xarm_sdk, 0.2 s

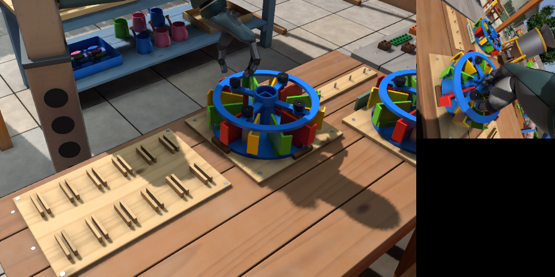R 322 -347 135, -13 -18 -98, 80 -60 0, 38, tips 15 20 124, 22 73 125, 4 74 125. Base. Camera -53 -1188 680, 26 72 -64, 94 -34 0
arm.set_servo_cartesian([322.0, -346.6, 135.1, 179.9, 12.7, 52.9])
arm.set_gripper_position(340)
arm.move_thumb(15.5, 19.8, 124.5)
arm.move_index(21.5, 73.0, 125.4)
arm.move_middle(4.2, 73.5, 125.2)
base.move(0.0, 0.0, 0.0)

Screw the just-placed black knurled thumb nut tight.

arm.set_servo_cartesian([322.0, -346.7, 115.0, 179.8, 12.7, 52.9])
arm.set_gripper_position(339)
arm.move_thumb(15.4, 19.8, 124.4)
arm.move_index(21.6, 73.2, 125.4)
arm.move_middle(4.2, 73.2, 125.2)
base.move(0.1, 0.0, 0.0)
